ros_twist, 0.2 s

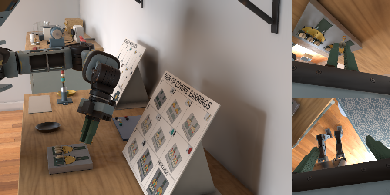R 290 -198 252, 0 0 -100, 0 -100 0, 110. L 485 103 67, -21 -42 -88, 89 -45 0, 14. Base. Camera 983 -1059 530, -24 94 -26, 97 25 -2

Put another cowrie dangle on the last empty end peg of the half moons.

right_twist: {linear: {x: 0.000, y: 0.000, z: 0.000}, angular: {x: 0.00, y: 0.00, z: 0.00}}
right_gripper: {position: 0.110}
left_twist: {linear: {x: -0.115, y: -0.220, z: -0.024}, angular: {x: -0.04, y: 0.01, z: -1.39}}
left_gripper: {position: 0.010}
cmd_vel: {linear: {x: 0.000, y: 0.000}, angular: {z: 0.00}}
